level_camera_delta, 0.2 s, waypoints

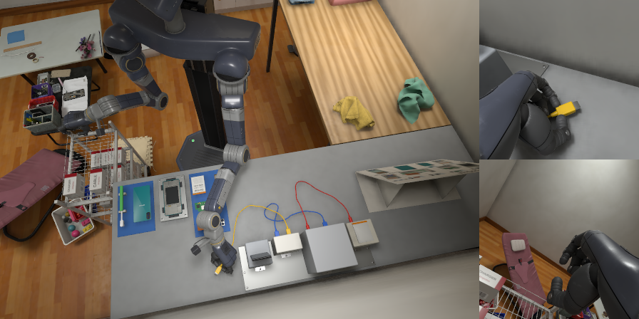R -709 970 562, -49 87 -11, -85 -50 -18, 11, tips 17 28 106, 17 66 108, 6 43 74, -10 40 66, -22 39 60. L -92 1145 47, -26 89 -37, -83 0 56, 4, tips 19 -32 107, 18 -60 108, 7 -43 64, -9 -41 57, -21 -41 52. Base. Camera 1157, -1 91 41, 100 1 0

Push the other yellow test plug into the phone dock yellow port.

R500500501500501499501t500500500i500500500m500500500r500500500l500500500 L500471513500500500496t499493497i501508496m500499499r499499498l500499499 B500500500
